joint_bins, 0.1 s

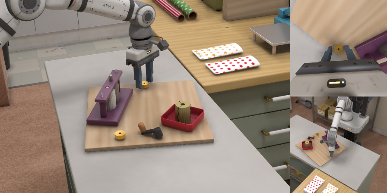R joints -17 46 69 0 65 -107, 699 196 35, 1 0 -100, -83 -56 -1, 44. Torso joints 416. Camera 299 -1129 708, 26 85 -47, 95 -31 -4

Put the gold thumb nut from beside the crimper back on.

128 128 128 128 128 129 101 128
